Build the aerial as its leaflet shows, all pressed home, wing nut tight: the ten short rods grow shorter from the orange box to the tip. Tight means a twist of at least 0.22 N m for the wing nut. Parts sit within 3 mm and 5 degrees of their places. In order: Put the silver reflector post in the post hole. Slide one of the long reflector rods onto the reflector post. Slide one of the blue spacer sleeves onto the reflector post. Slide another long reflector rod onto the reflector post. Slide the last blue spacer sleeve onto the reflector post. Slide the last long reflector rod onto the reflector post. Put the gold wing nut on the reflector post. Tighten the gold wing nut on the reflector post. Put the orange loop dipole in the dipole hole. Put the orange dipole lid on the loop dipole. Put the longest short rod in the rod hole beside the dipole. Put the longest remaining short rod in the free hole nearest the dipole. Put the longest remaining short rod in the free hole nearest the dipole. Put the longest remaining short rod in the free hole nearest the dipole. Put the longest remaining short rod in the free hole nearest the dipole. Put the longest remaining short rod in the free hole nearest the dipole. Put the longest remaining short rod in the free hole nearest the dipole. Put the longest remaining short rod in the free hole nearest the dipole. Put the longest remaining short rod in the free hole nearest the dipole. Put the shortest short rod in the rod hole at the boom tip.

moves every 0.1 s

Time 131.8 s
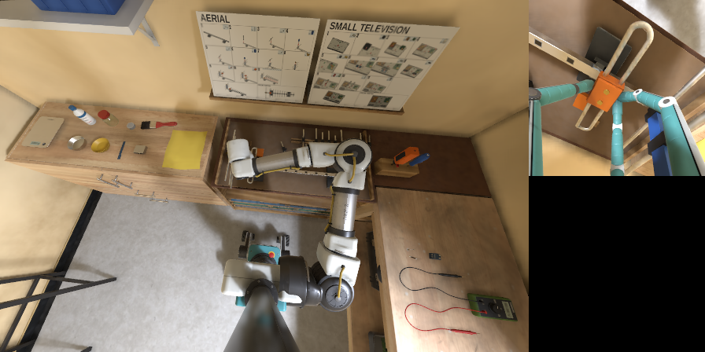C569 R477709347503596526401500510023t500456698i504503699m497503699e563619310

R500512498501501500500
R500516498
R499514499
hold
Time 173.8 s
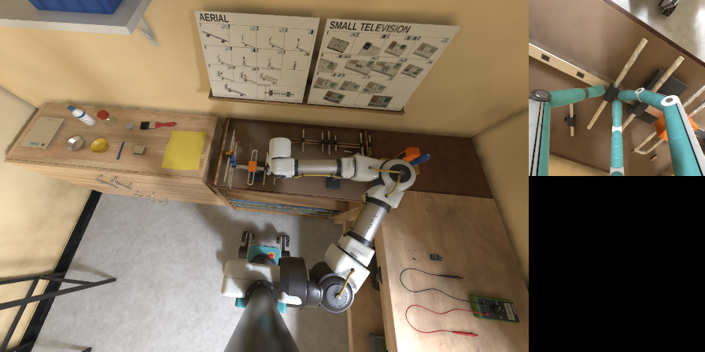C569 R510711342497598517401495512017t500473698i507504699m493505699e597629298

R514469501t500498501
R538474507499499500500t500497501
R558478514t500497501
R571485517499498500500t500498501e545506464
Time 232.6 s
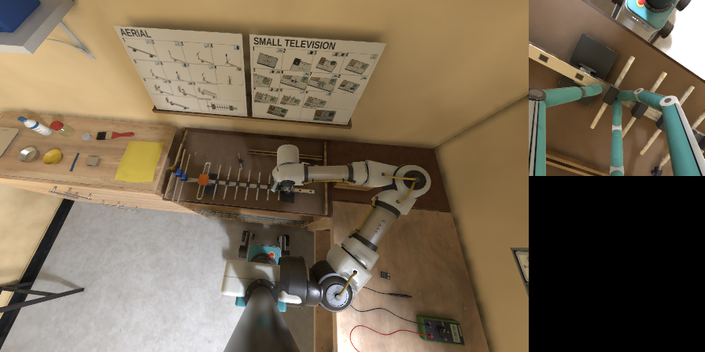C569 R514713317494600493401494510021t500465697i507504699m493504699e605628293

Rt500504501
R499500499t500508501
Rt500507500e501499499
hold
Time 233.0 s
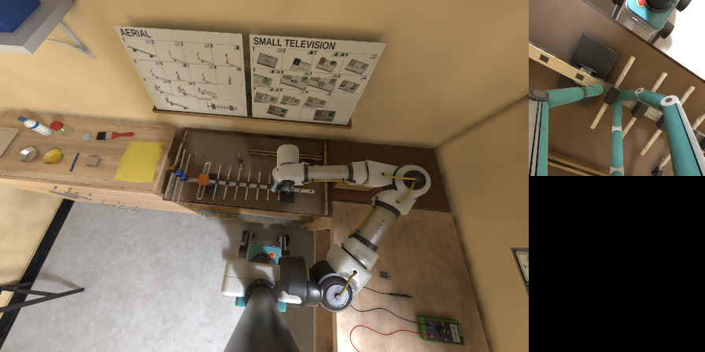C569 R514713317494600493401494510019t500470698i507504699m493504700e605628293

Rt500502500
hold
hold
R496488500
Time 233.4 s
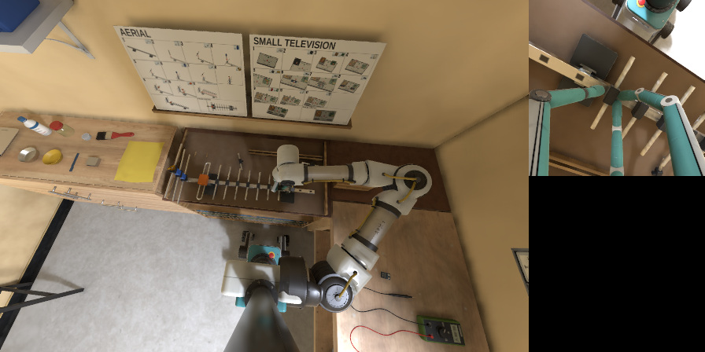C569 R514713317494600493401495510017t500472698i507504699m493504700e604627293

R495479503501502500500
R502475510502510499500
R513481516503519498500t500498501
R526486523505530497500e515490483
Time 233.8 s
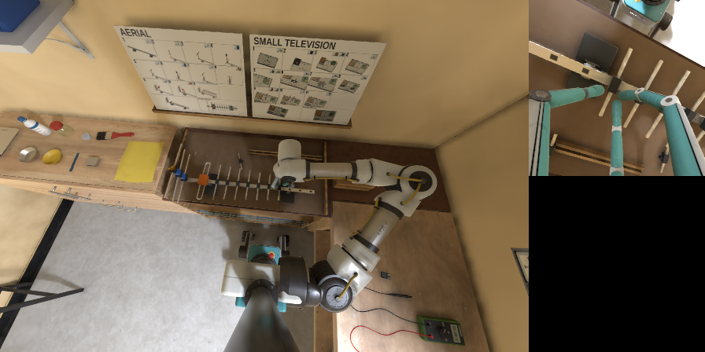C569 R516706321494600496403495523018t500471698i507504699m493504700e605624292

R534489526507537498500t500497501e520491478
R539490526508542498500t500498501
R541492524509544499500
R542495523510544500500
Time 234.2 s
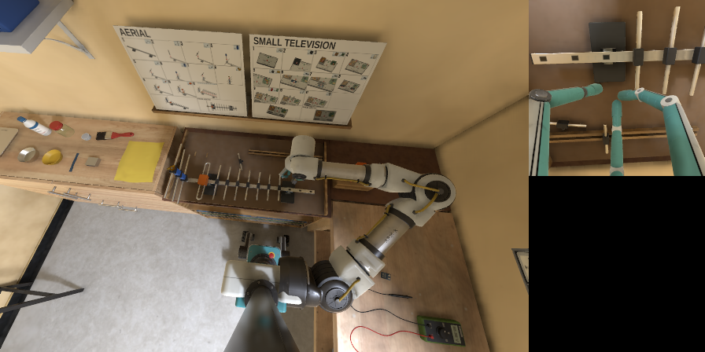C569 R530703330497600507425493565020t500469699i507504699m493504700e612621284

R543498522511544501500
R543502520511543503500e526510473
R544505520511543504500e525511473
R544509520512542504500
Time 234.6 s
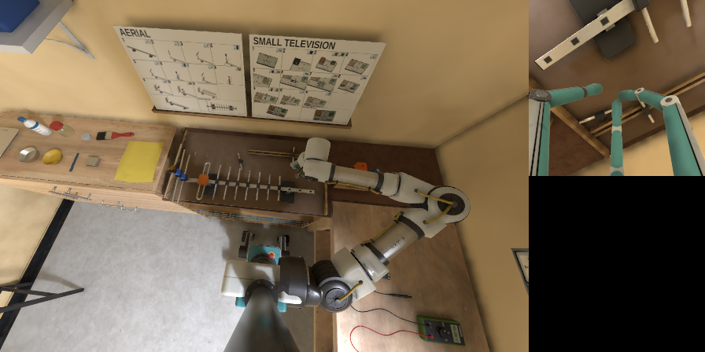C569 R545704339500598520466481592020t500469699i507504699m493504700e620623275

R544513521513541504500
R542519522514539505500
R539523522514537505500
R531525520512529504500
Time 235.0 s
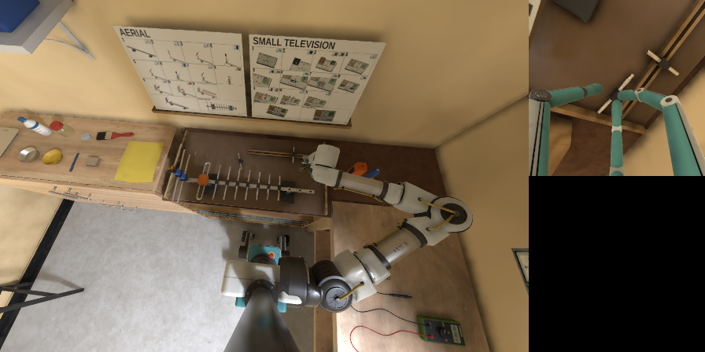C569 R560710348507594533511466593020t500469699i507504699m493504700e626631269

R522524516508520503500
R512516509505511502500e504512497
Re502503497
R500501500
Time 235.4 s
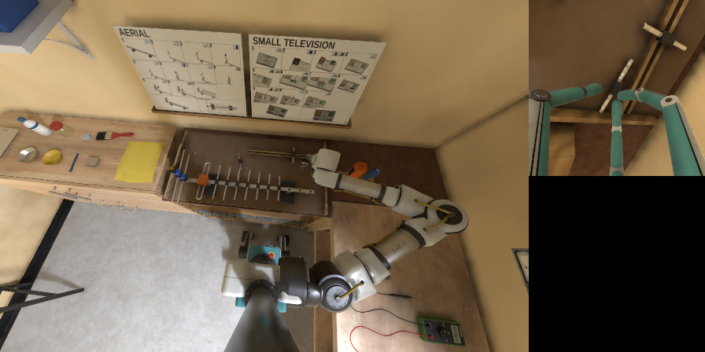C569 R564716351510592537525461589020t500469699i507504699m493504700e628635267

hold
hold
hold
hold
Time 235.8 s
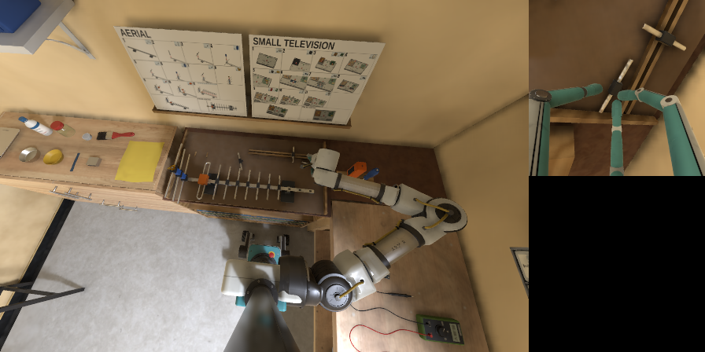C569 R564717352510592538524461589020t500469699i507504699m493504700e628636268

R499497499
R499497500
hold
hold
hold
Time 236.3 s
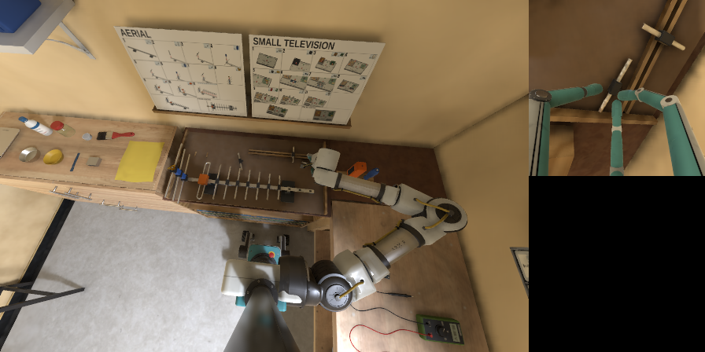C569 R564716352510592538524461589020t500469699i507504699m493504700e628635268

Rt500514500i512507500m488507500
Rt500516500i515509500m486508500
Ri515509500m485509500
hold
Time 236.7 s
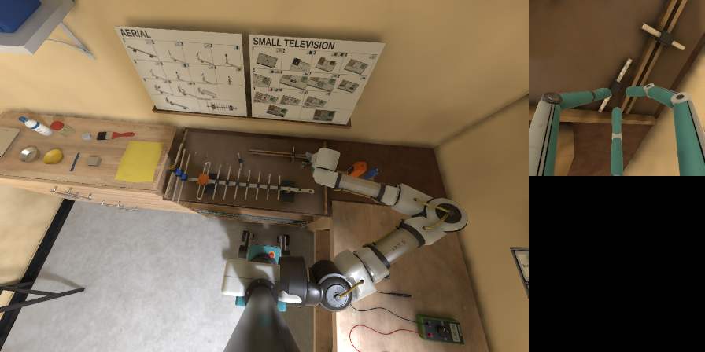C569 R564716352510592538524461589030t500484699i521512699m479512700e628635268

Ri504502500
hold
hold
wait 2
R499511501500499499500
